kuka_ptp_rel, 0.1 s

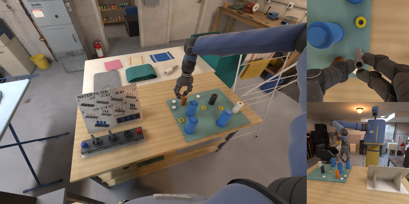R joints 98 47 -114 102 -71 1 50, 759 -328 214, 1 0 -100, -8 100 -1, 4, tips 0 -15 177, 15 16 179, -15 8 177. Torso joints 907. Head -9 48. Camera 136 -21 881, 66 -10 -74, -16 -99 0

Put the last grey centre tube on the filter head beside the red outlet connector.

PTP_REL {A1 -0.41, A2 -1.16, A3 0.69, A4 1.50, A5 -0.30, A6 -0.59, A7 2.63}
GRIP(0.0)
